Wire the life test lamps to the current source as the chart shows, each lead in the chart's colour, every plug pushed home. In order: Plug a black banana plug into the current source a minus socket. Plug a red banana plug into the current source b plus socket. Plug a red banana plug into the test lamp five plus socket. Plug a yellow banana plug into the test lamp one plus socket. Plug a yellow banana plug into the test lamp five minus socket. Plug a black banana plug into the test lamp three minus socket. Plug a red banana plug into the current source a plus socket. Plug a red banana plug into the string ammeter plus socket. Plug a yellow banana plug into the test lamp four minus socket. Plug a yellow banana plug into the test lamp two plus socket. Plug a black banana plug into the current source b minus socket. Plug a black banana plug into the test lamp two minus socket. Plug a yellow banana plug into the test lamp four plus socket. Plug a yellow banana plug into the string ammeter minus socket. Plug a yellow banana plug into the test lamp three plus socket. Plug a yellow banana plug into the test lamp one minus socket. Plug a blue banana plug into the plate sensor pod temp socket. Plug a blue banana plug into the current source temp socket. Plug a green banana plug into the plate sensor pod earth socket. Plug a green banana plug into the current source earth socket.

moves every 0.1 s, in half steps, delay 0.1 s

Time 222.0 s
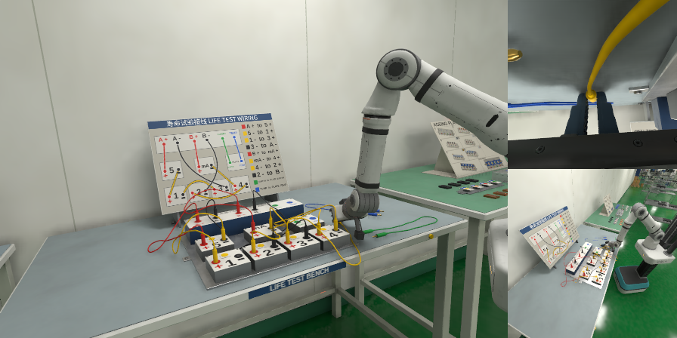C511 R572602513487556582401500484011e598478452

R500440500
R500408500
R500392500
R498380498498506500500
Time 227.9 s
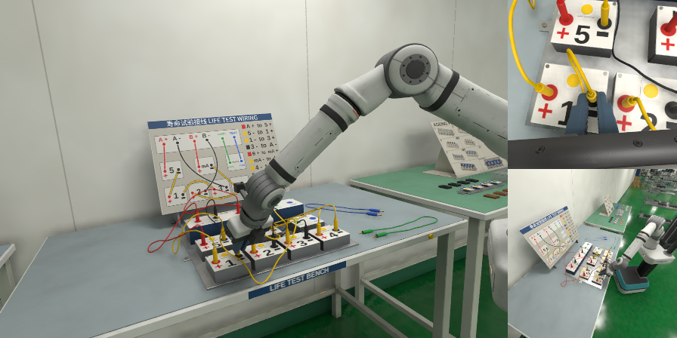C511 R485589438465581547580500560011e579484408

R498524502
hold
R500508500
R500500500
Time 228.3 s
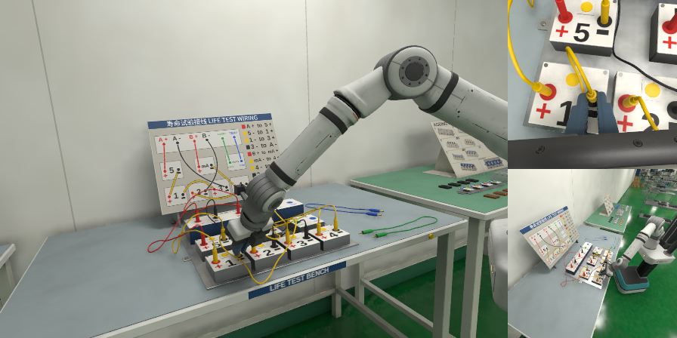C511 R485590438465581547580500560011e578485408

R500498500
hold
hold
R500498500500500500512
hold
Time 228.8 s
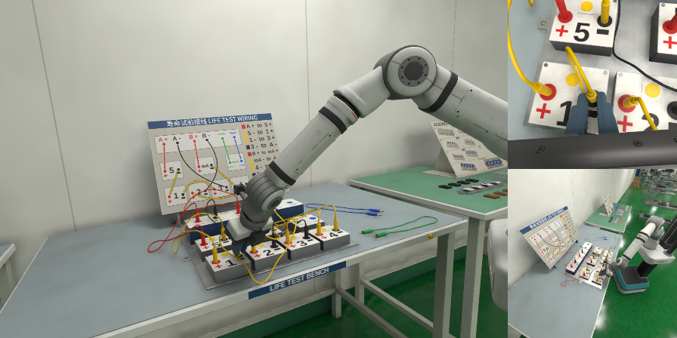C511 R485590438465582546580500560011e579484408

hold
hold
hold
hold
R505486493
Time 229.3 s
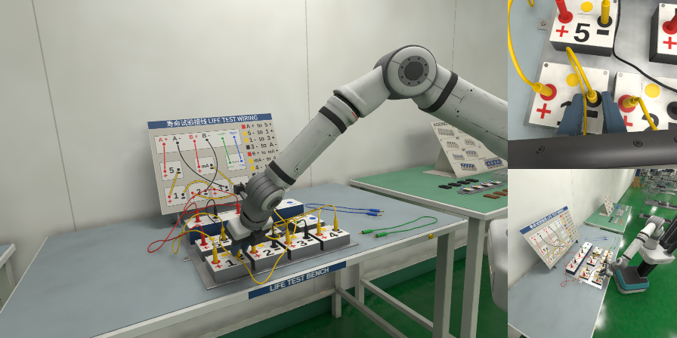C511 R485590438465582546580500560023e579484408

R510464485
R519436474
R526416467
R539408471495498495500
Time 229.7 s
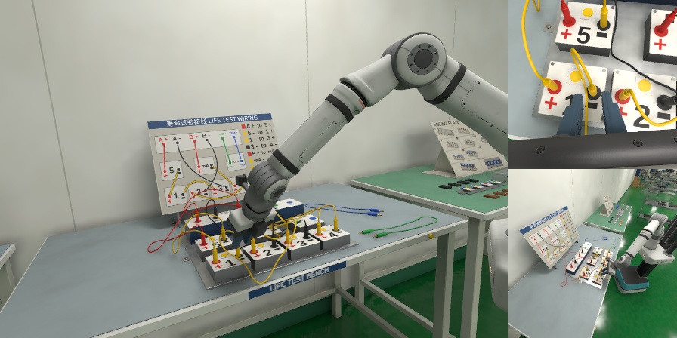C511 R488581434465582546580500560023e582479407

R559408487486496487500
R580424515476494481500
R596446543469492477500
R602470563467492474500
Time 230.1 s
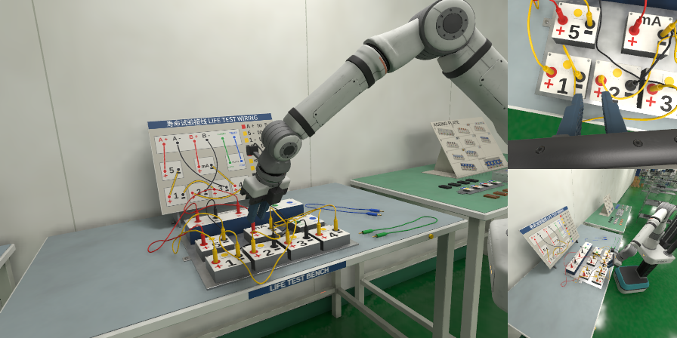C511 R503563435473590533577500563023e598462410

R603482573469492473500
R602488577471492473500
R602492581471492475500
R602496581473492475500
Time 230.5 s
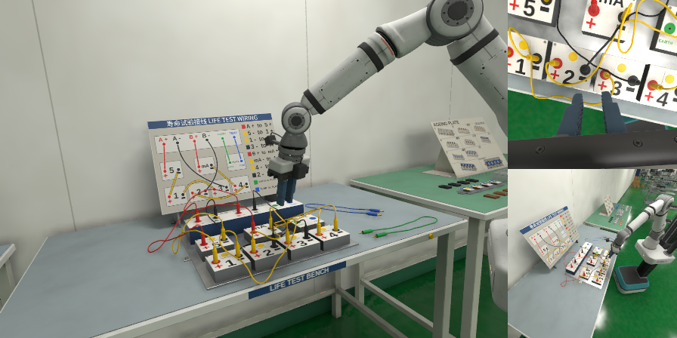C511 R523560450488598513573500568023e608456421

R600498583473492475500
R600496583475494475500
R599498585475494475500
R600500585477492475500
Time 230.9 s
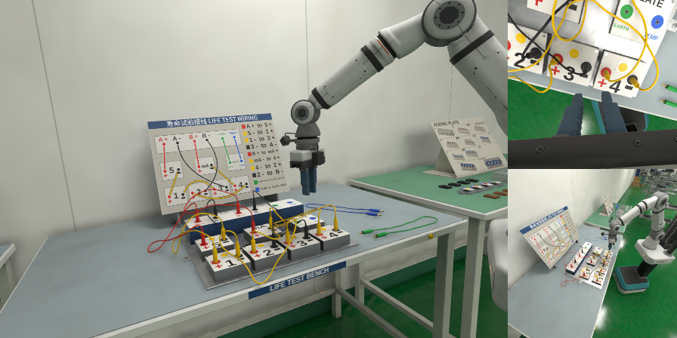C511 R541560465503600497570500571023e612455429

R599502585477492475500
R599502585477494473500
R599502585477494473500
R599506585477492473500
